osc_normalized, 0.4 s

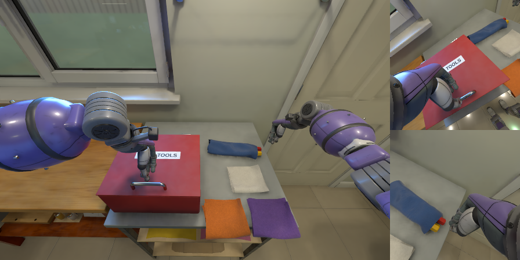R 568 -359 945, -21 20 -96, 98 4 -20, 0, tips 14 39 124, 22 48 125, 4 49 125, -13 51 121. L 324 135 1061, -39 -4 -92, -92 3 38, 23, tips 16 -29 123, 21 -67 125, 4 -66 125, -13 -67 122. Base. Head 0 42. Camera 86 0 1442, 74 0 -67, 0 -100 0

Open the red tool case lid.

[0.000, 0.000, 0.000, 0.000, 0.000, 0.000, 0.99, 0.000, 0.000, 0.000, 0.000, 0.000, 0.000, 0.000, 0.000, 0.000, 0.000, 0.000, 0.000, -0.026, -0.005, -0.090, 0.000, 0.032, 0.000, 0.50, 0.000, 0.013, 0.006, -0.002, 0.006, 0.002, 0.000, -0.007, 0.000, 0.000, 0.000, 0.000, 0.000, 0.000, 0.000, 0.000, 0.000]
